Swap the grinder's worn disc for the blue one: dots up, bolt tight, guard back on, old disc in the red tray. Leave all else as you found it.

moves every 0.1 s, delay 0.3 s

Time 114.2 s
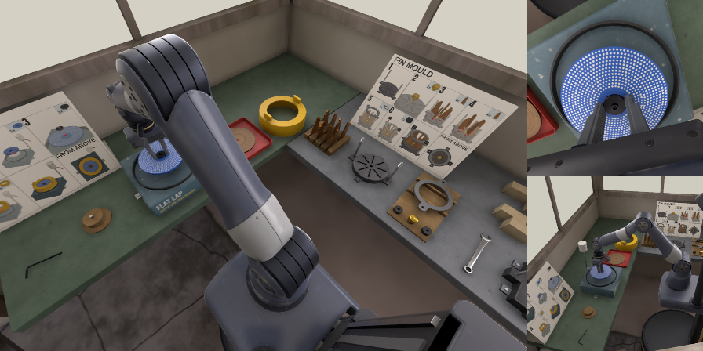C555 R414646371500600500415500447030e467545321

R501499499500558501500
R501499499499559501500
R501499499499560501500
R501499499500559501500
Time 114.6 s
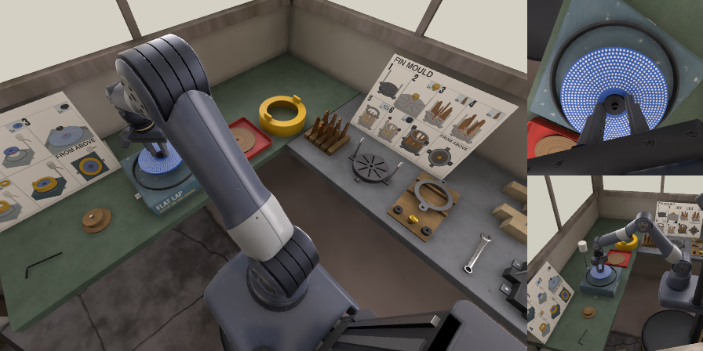C555 R414646371500600501401500512030e467545321

R501499499500559501500
R501499499500558501500
R501499500500559501500
R501499500500559500500
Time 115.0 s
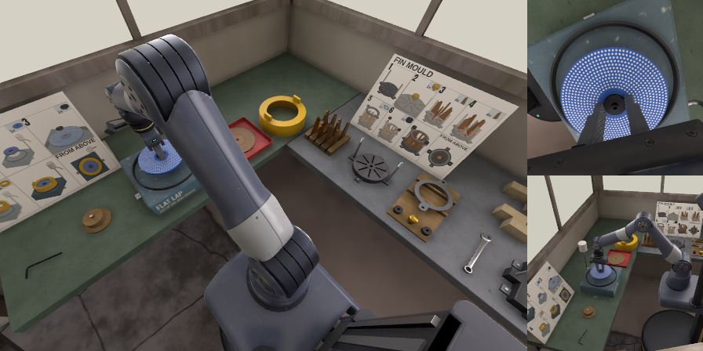C555 R415646371501600500448500586030e467545321

R501499500500559500500
R501499500500559501500
R501499500500559501500
R501499500500559501500
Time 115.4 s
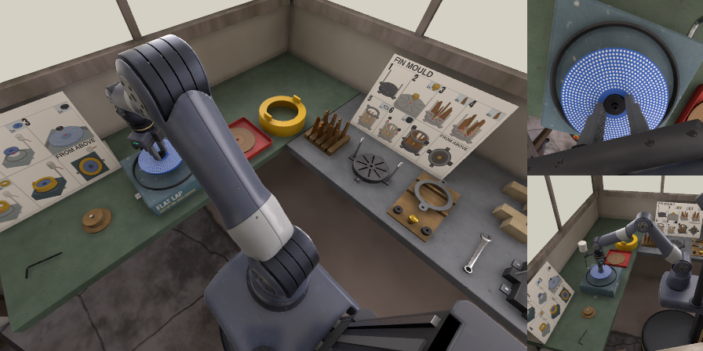C555 R415646371501600500535500594030e467545321

R501499500499559501500
R501499500499559501500
R501499500500559501500
R501499500500560501500
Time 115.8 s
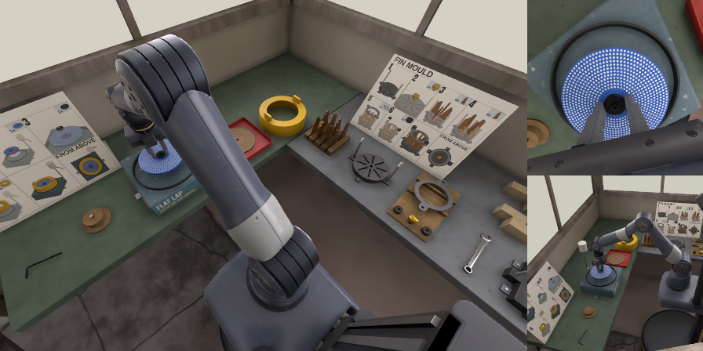C555 R415646371501600500595499532030e467545321

R501499500500560501500
R501499500500559501500
R501499500501558501500
R501499500501559500500
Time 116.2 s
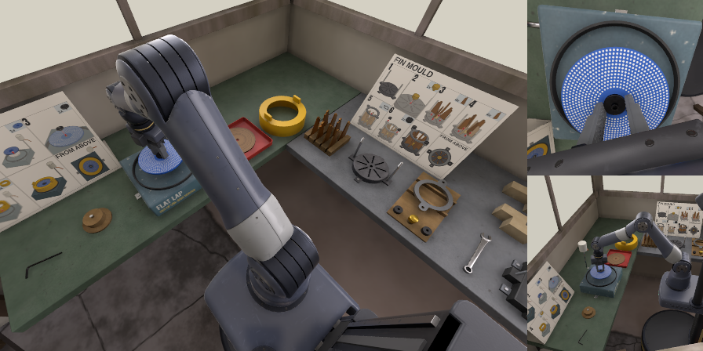C555 R415646371500600499577499436030e467545321

R501499500500559500500
R501499500500559501500
R501499500500555501500
R501499500500534500500
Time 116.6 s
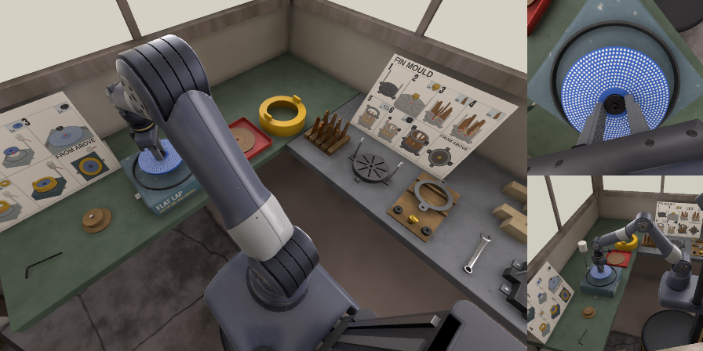C555 R414646371500600500498500400030e467545321

R501499499500511500500
R501499499500502500500
hold
R501499500500500500510
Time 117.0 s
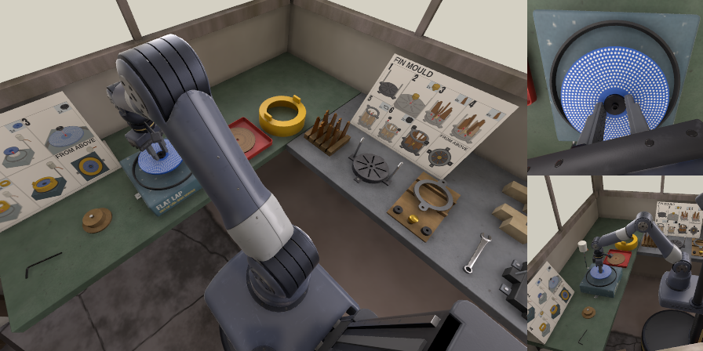C555 R414646371500600500448500414030e467545321

R501499500500500500509
hold
hold
R501499499500496500500
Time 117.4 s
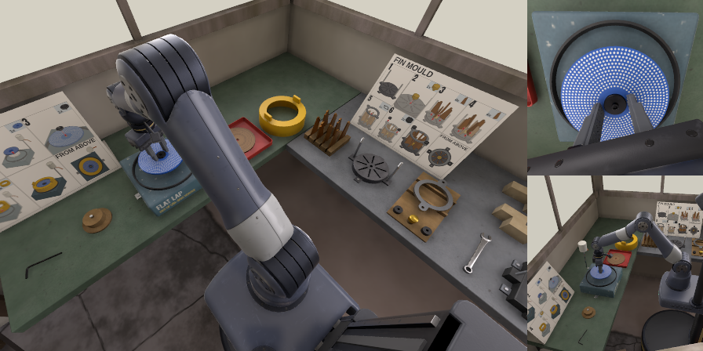C555 R414646371500600500448500415039e467545321

R501499499500475500500
R501499499500453500500
R501499500501443500500
R501499500501441500500
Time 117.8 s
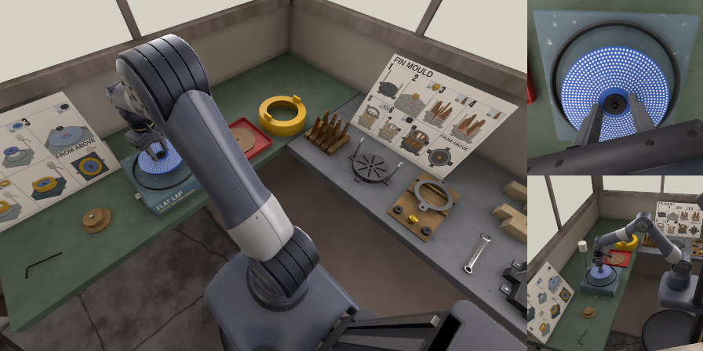C555 R414646371500600500454500411039e467545321

R501499499500441500500
R501500499500441500500
R501500500500442500500
R501499500500441500500
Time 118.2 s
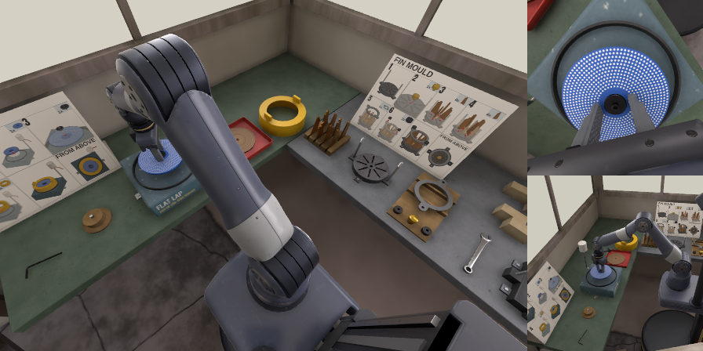C555 R414646371500600500548500412039e467545321

R501499500501441500500
R502499500501441500500
R502499499501441499500
R501499499500442499500
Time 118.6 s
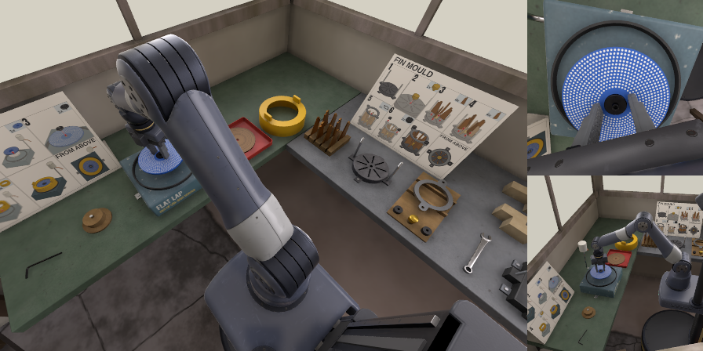C555 R414646371500600499596500471039e467545321

R500499499500440500500
R501500500500441500500
R501499500501441500500
R501499500501442500500
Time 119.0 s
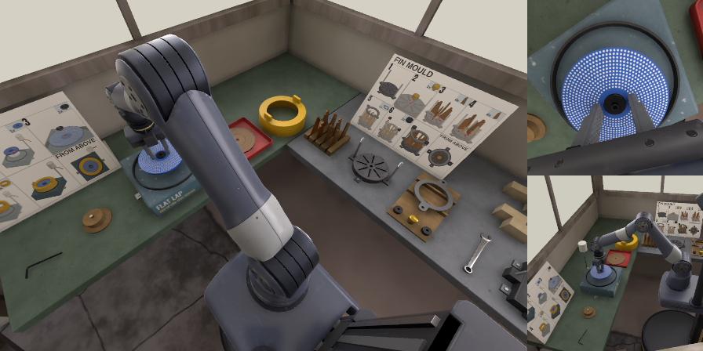C555 R414646371500600500575500566039e467545321

R501499500500441500500
R501500500500442499500
R501500500501442499500
R501499499501440500500
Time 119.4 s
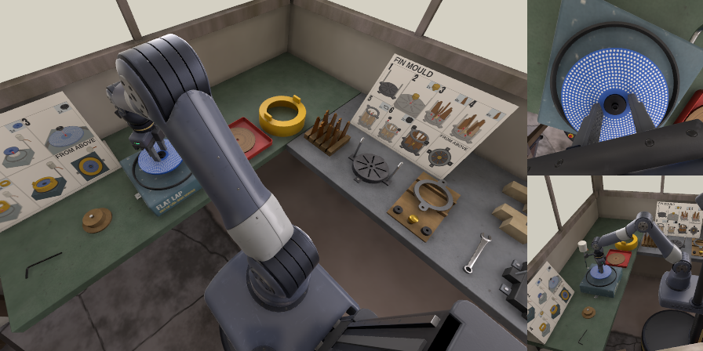C555 R415646371500600500506500600039e467545321

R501499499500441500500
R501499500500442500500
R501499500500441500500
R501499499501442500500
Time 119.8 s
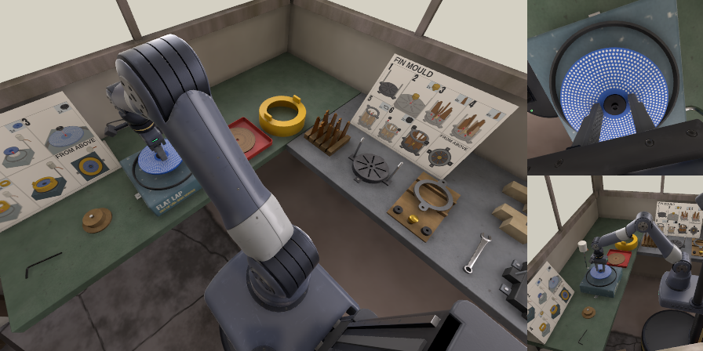C555 R415646371500600500426500567039e467545321

R501499499501441500500
R501499500500445500461
R501499500500466500500
R501500500500488500500
